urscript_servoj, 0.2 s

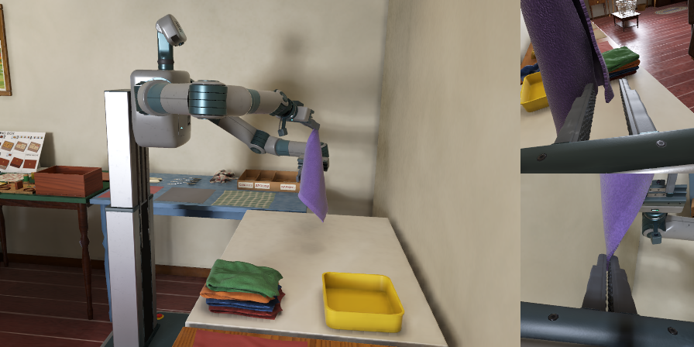R joints 94 54 -96 121 -123 22 -143, 654 -79 1284, 55 75 -37, -81 59 0, 4. L joints 51 24 -54 71 124 -73 -83, 619 -17 1064, -27 -92 -28, -96 29 0, 35. Torso joints 871. Base. Camera 611 -1740 1472, -9 97 -22, 99 10 2
servoj([1.6485, 0.9469, -1.6818, 2.1203, -2.1554, 0.3853, -2.4989]) # right
rq_move(247) # right
servoj([0.8857, 0.4217, -0.9479, 1.2375, 2.1561, -1.2817, -1.4495]) # left
rq_move(185) # left
set_torso([0.871])
set_base([0.000, 0.000, 0.0000])

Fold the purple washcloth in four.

rq_move(242) # right
set_base([0.000, 0.000, 0.0003])
